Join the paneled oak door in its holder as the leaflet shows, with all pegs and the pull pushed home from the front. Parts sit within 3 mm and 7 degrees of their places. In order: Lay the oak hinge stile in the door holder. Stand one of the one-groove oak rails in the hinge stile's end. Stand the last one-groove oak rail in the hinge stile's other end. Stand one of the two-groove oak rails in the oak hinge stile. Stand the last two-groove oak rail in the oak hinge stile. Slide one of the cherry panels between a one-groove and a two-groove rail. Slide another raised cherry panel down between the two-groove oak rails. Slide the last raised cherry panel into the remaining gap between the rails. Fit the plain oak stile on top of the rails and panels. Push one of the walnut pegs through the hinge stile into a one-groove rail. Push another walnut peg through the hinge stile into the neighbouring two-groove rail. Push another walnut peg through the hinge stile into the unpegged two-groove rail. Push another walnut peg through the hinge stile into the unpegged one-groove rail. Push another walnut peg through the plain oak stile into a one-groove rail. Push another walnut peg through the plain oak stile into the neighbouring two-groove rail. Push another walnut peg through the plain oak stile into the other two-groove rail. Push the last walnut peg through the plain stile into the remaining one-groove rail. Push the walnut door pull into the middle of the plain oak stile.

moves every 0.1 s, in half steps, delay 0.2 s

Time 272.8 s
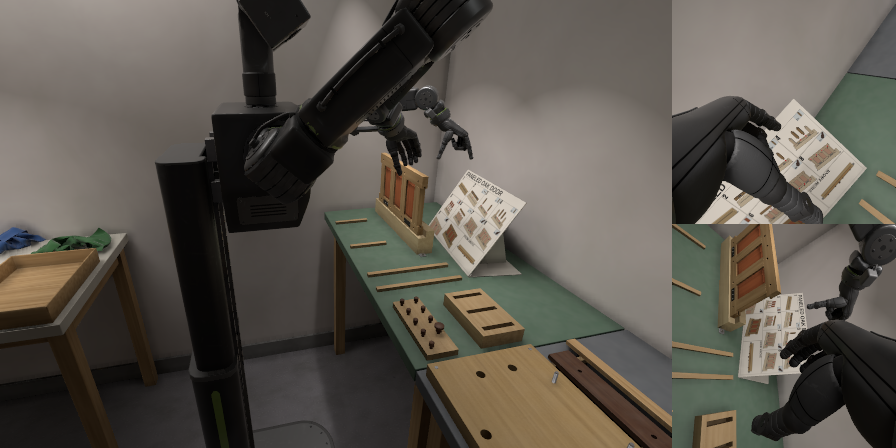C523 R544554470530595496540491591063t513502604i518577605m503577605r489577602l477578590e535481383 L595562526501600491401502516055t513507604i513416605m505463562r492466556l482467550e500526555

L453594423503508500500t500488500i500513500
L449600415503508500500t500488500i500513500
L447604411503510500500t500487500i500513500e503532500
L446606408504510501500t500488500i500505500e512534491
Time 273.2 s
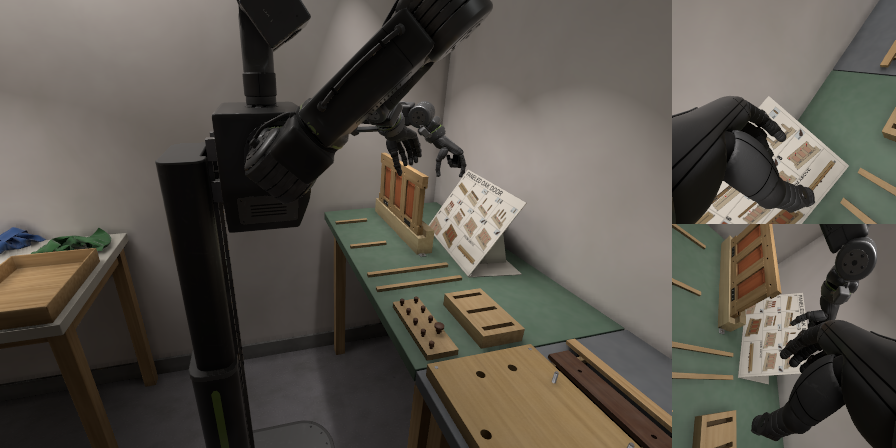C523 R544554470530595496540491591063t513502604i518577605m503577605r489577602l477578590e536481383 L588576515501600493402502520031t513491605i513432605m505463562r492466556l482467550e498531557

L448606409502510501500i500505500e516536489
L447606411502510501500t500500499i500504500
L447604413502508501500t501492498i502514497m500500498r500500498l500500498
L449602415503508500500t500499500i500501500m500500501r500500499l500500499
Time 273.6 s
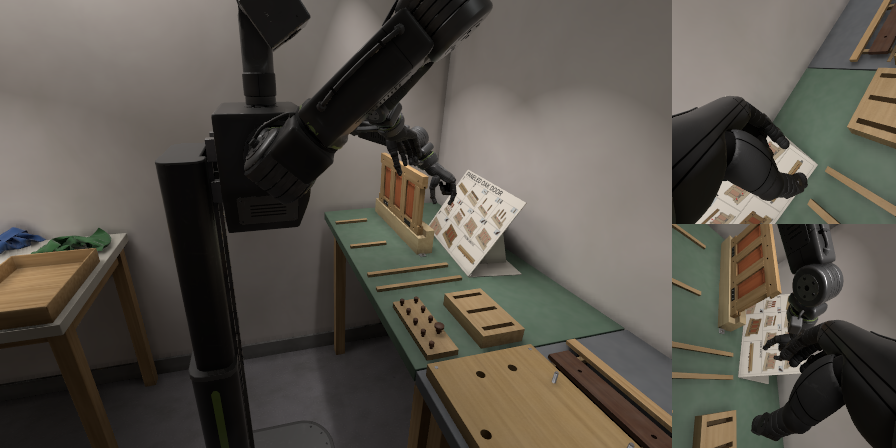C523 R544554470530595496540491591063t513502604i518577605m503577605r489577602l477578590e535481383 L580594501500600495403501525016t513481604i513440605m505464562r492466556l482467550e499536555

L449602415503508500500t501489498i501508498m500500499r500500499l500500499
L447604413503508500500t499502501i498494501m500500501r500500501l500500501
L447606413503508500500i499496501
L447606411503510500500e526572455
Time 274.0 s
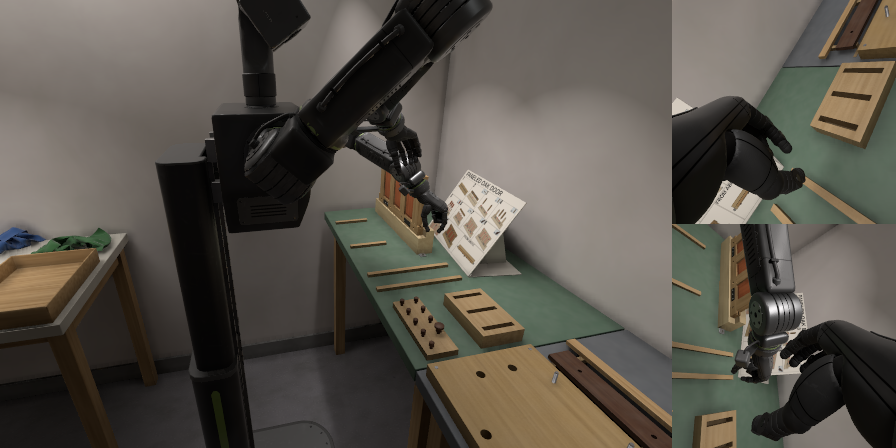C523 R544554470530595496540491591063t513502604i518577605m503577605r489577602l477578590e535481383 L572611488500600497404501529006t513474603i514448604m505464562r492466554l482467549e503546552

L448606412503510500500
L449604415503508500500t500501500
L458598429503506500500
L467586448503504500500
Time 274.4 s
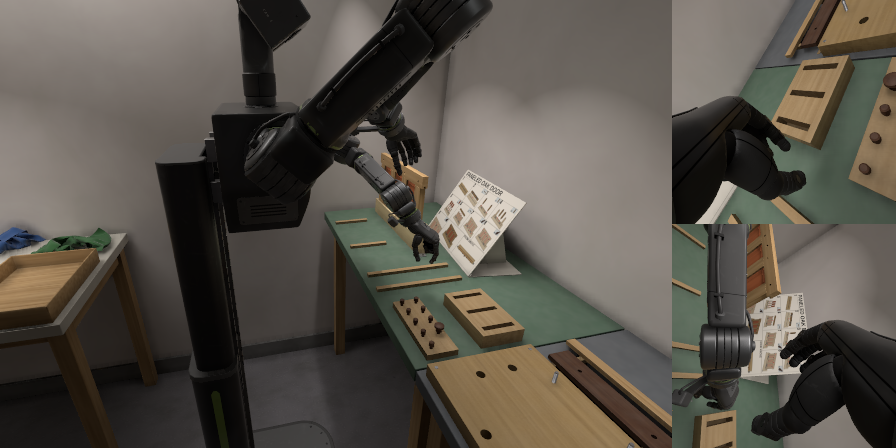C523 R544554470530595496540491591063t513502604i518577605m503577605r489577602l477578590e535481383 L564628473500600499406500534014t512479604i513442605m505464562r492466555l482467550e507559544

L480566470501504498500
L488548486
L495528496
Le503504492
